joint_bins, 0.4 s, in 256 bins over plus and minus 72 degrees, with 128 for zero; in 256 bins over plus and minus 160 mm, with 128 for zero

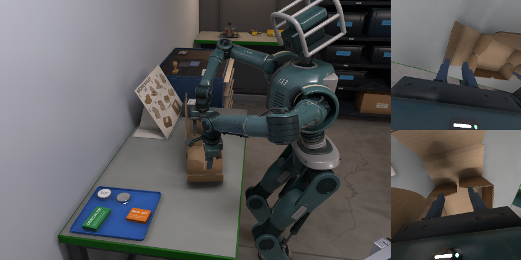R joints 105 30 -122 105 -84 64 -21, 436 -130 85, 2 -2 -100, -100 -2 -2, 56. L joints 116 57 -126 116 -77 59 -121, 413 210 135, 5 -24 -97, 12 -96 24, 30. Torso joints 386. Base. Camera 451 1285 863, 1 -88 -48, -100 0 -1

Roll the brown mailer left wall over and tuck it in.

128 128 128 128 128 128 128 131 112 134 131 116 122 129 105 70 128 128 128 128
